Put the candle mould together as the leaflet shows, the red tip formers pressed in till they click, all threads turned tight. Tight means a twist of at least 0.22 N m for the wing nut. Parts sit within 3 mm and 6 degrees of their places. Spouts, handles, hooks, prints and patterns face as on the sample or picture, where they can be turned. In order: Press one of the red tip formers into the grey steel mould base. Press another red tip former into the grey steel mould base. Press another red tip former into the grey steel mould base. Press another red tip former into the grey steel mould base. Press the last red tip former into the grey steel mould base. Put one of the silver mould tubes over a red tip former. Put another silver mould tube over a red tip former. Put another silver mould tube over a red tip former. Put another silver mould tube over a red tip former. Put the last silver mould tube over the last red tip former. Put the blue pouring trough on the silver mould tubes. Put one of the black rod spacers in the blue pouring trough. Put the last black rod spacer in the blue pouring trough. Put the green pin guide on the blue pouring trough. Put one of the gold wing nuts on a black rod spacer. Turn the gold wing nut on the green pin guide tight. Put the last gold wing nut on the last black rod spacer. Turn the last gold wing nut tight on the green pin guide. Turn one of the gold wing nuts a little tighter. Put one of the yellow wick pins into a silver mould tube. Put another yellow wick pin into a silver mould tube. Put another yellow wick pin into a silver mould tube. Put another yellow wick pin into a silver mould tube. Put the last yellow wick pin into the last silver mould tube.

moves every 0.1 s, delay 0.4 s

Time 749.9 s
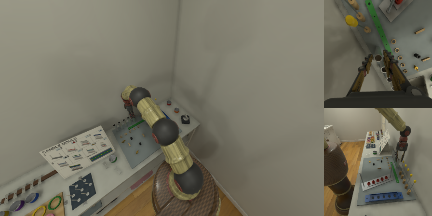C550 R423730418500600500523500403037e473599348

R501500499
hold
hold
hold
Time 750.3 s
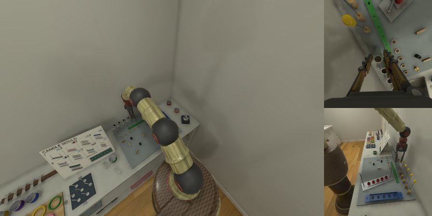C550 R423731418500600500523500403037e473600348

hold
hold
hold
R502498499500500500493
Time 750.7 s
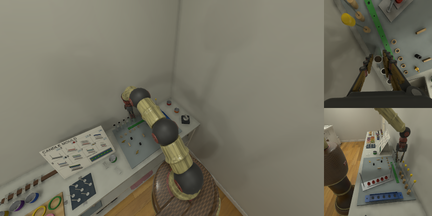C550 R423731418500600500523500403028e473600348

R502497499500500500504
R501493500
R501487500
R501478500
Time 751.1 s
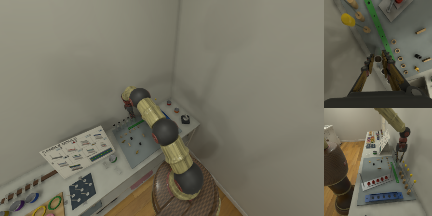C550 R423731418500600500523500403025e473600348

R502469499
R502457499
R503448499
R505443499
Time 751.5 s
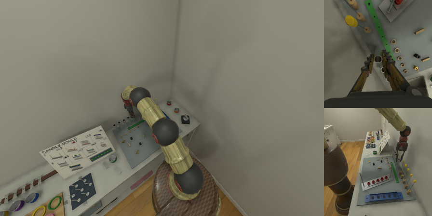C550 R423728418501600500523500403025e473599347

R507441499
R511445498
R516452497
R522465496
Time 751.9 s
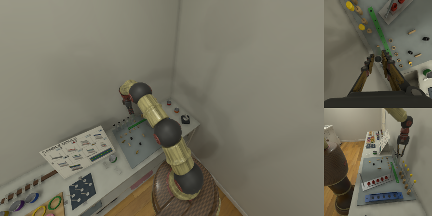C550 R424711418500600501523501403025e476589344

R529477494499501500500
R538484493
R546483492500501500500
R553481490
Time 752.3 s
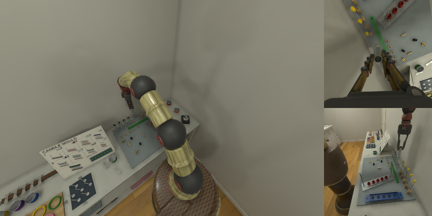C550 R428690417500600501523501403025e481576339

R556481489
R552482489499501499500
R546486491
R535491494
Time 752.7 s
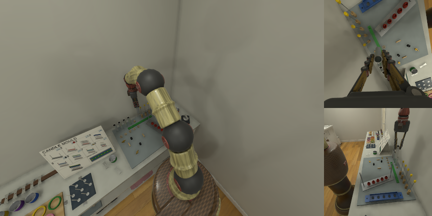C550 R444683414500600501522501402025e490566334

R526499495
R519514496500501500500
R516530496
R512544497
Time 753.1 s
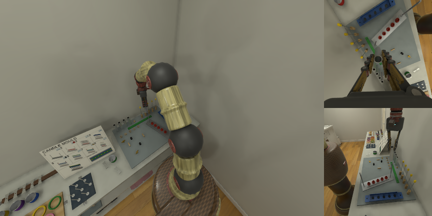C550 R464677411500600500521500402025e501557328

R508551497
R506556497
R504554498
R502547498
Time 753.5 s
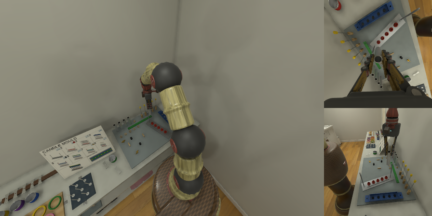C550 R471685410500600500520500402025e505557329

R501538498
R501525498501500500500
R501514498
R500505499
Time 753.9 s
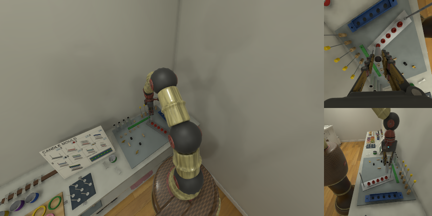C550 R474709409500600500520500402025e502566337

hold
hold
hold
hold
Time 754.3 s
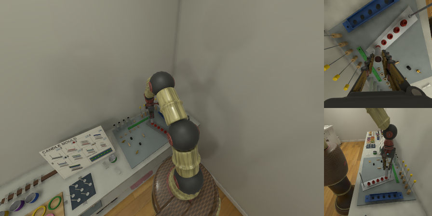C550 R474719409500600500520500402025e501573341

hold
R500498498
hold
hold
hold
R500498499
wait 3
R500501498
R500505498
R501507499
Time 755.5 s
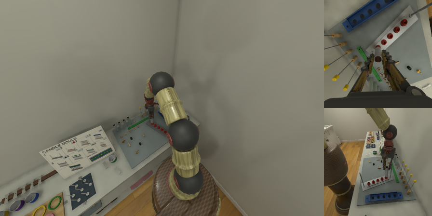C550 R474719409500600500520500402025e500573342

R501506499
R500505499
R500504499
R500504499
R501504498
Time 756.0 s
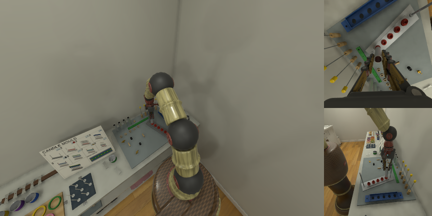C550 R474721409500600500520500402025e500575343

hold
R500500499
R500499499
hold
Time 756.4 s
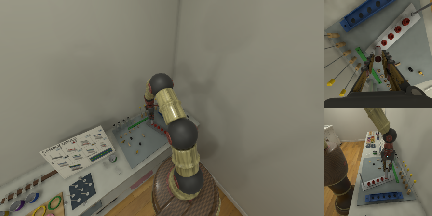C550 R474724409500600500520500402025e500577344

R500499499500500500511
hold
R500498499
hold
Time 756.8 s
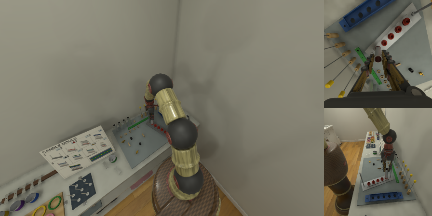C550 R473725409500600500520500402025e499577344

hold
hold
R501497499
R501493499
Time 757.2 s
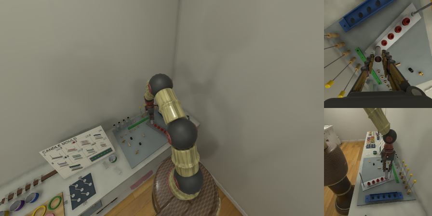C550 R473725409500600500520500402028e499577344

R501488499
R500481498
R500474498
R498465499
